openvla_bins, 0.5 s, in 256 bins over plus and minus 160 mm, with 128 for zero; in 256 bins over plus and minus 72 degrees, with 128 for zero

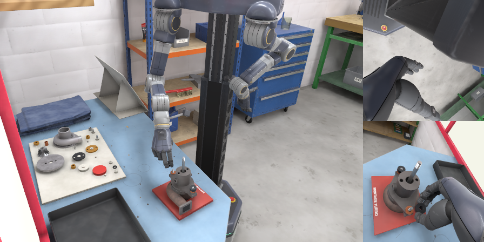R -48 164 1177, 12 86 49, -3 50 -86, 18, tips 15 29 124, 24 61 126, 7 62 125, -10 43 56, -22 42 51. L 376 -127 1593, 73 -20 66, 30 -77 -56, 96, tips 15 12 123, 21 -106 124, 4 -106 125, -13 -107 122, -28 -104 102. Base. Camera 869, 3 -86 -50

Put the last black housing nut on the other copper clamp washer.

138 138 132 125 133 119 8 128 128 128 128 128 128 128 128 128 128 128 128 128 128 128 128 128 128 128 128 128 255 128 128 128 128 128 128 128 128 128 128 128 128 128 128 128 128 128 128
